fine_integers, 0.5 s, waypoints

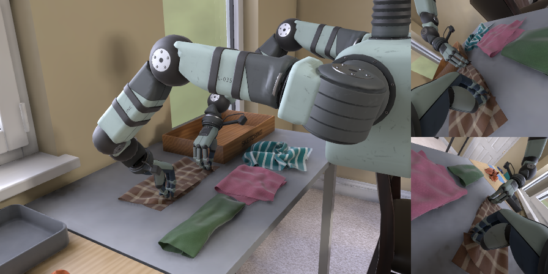R 529 -93 763, -8 7 -99, -1 100 7, 0, tips 12 37 102, 17 48 105, 3 46 105, -10 41 102. L 520 110 762, -9 -8 -99, -4 100 -7, 0, tips 13 -39 102, 18 -48 105, 3 -46 104, -10 -42 103. Base. Camera -79 778 1223, 54 -77 -33, -82 -56 -4
52925,-9324,76307,219,-30622,-1113,0,1235,3712,10231,1744,4759,10517,319,4589,10493,-1038,4112,10168,51987,11042,76196,579,-30495,1140,0,1266,-3865,10160,1798,-4750,10532,325,-4615,10436,-1038,-4169,10255,0,0,0

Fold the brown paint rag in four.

53062,-9275,75882,246,-30997,-1189,0,1495,5266,9508,1668,3508,10000,396,4025,10228,-1038,4107,10168,52071,11088,75769,545,-30870,1264,0,1531,-5207,9504,1721,-3445,9994,388,-4153,10185,-1036,-4240,10250,0,3,-4
